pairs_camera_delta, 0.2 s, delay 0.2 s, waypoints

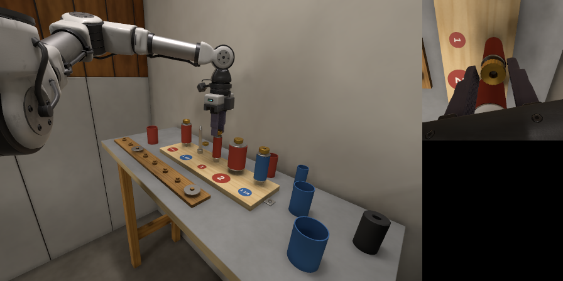R 22 -33 645, -4 94 35, 51 -28 81, 35. Base. Camera 327, 4 -94 -35

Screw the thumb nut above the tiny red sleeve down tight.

position x=+0 y=-1 z=+0 rotation rx=+0.0 ry=-0.5 rz=-0.2 grip=-13 | base forward=+0 left=+0 turn_left=+0.0
